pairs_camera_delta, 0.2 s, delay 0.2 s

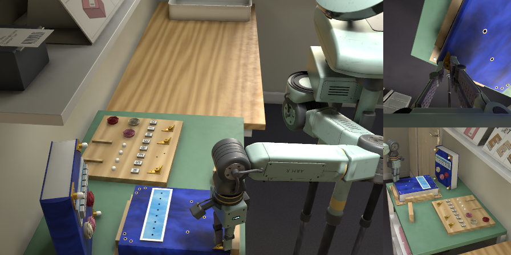R 80 266 954, 1 82 58, -34 -54 77, 12. Base. Camera 867, -1 -81 -58

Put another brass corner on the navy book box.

position x=+0 y=+1 z=+1 rotation rx=+0.1 ry=+0.0 rz=+0.0 grip=+12 | base forward=+0 left=+0 turn_left=+0.0
